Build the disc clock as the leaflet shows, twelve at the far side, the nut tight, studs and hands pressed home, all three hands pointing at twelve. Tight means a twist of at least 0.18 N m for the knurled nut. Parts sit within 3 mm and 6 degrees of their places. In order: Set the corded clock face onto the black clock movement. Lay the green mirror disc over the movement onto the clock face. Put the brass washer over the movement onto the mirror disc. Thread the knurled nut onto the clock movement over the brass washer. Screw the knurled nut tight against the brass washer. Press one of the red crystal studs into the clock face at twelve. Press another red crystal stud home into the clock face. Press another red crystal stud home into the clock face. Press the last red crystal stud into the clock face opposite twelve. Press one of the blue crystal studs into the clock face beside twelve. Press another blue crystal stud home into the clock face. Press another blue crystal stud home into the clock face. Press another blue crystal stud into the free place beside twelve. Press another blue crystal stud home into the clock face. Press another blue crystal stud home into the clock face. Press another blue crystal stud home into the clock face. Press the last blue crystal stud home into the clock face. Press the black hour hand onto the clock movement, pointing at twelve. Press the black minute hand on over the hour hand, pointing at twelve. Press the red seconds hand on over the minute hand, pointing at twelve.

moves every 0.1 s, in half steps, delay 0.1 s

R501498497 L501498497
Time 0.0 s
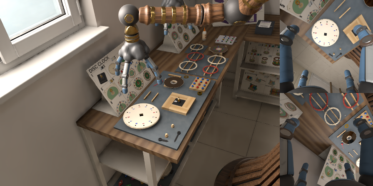C536 R532644608500600500452500412195t500390679i609500679m500609679r391500679e635580588 L478650483500600500548500588195t500610679i610500679m500390679r390500679e582585479

R494498481 L501492480
R483500457 L499480455
R468504427500498500500 L498468425
R456504401500496500500 L498456399e483502494
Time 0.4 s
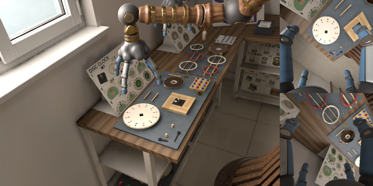C536 R529644603500600500452500412195t500390679i609500679m500609679r391500679e633581587 L478647477500600500548500588195t500610679i610500679m500390679r390500679e582586479

R448506387502496499500 L499448384e476478514
R447506384502496499500 L498444382e464446538
R447508384500496500500 L498446382e450428548
R447508384 L499444384e437424542
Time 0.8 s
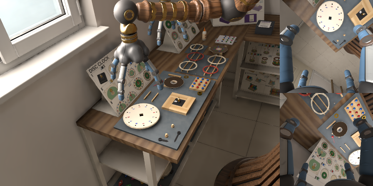C536 R518646578501600500454501411195t500390679i609500679m500609679r391500679e624584582 L477636452500600501548499588195t500610679i610500679m500390679r390500679e578582481

R447508384498496501500 L500444382e429434527
R446506382 L498444378e421444512
R446506382501496502500 L498444378e412436507
R448506381501496502500 L498444378e404436498
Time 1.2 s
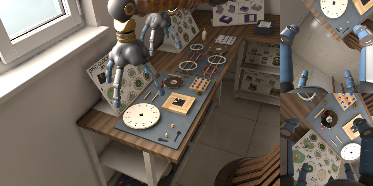C536 R507648553501600500456500410195t500390679i609500679m500609679r391500679e610586574 L477624427500600501548500587195t500610679i610500679m500390679r390500679e563568487

R448506383501496502500 L497444380e399432489
R447508384498496501500 L497446380e399450474
R447506384498496501500 L497444380e402474455
R447506384 L498444378e403488442
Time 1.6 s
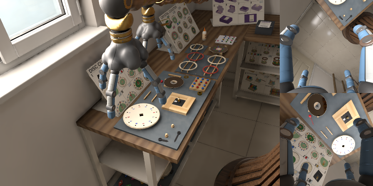C536 R493650525501600500459500409195t500390679i609500679m500609679r391500679e591585560 L477611398500600501548500588195t500610679i610500679m500390679r390500679e537554482

R447506384501496502500 L498446382e407490436
R448508383 L500450388e413486434
R451506388499496503500 L501458411e430472450
R454506396 L502470441e449456471
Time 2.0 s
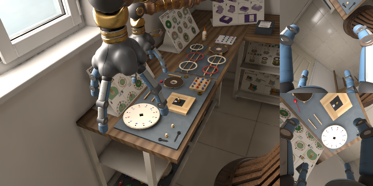C536 R483652502501600501461501408195t500390679i609500679m500609679r391500679e579582549 L477601376500600500548500588195t500610679i610500679m500390679r390500679e521551470

R463504418499498503500 L503482471e472458490
R476502445499498503500 L503492492
R490498474499498503500
R499498492
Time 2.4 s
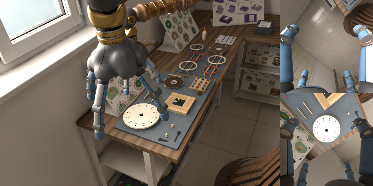C536 R476653485501600501463501407195t500390679i609500679m500609679r391500679e568578535 L477599370500600500548499588195t500610679i610500679m500390679r390500679e514544466

hold
hold
hold
hold
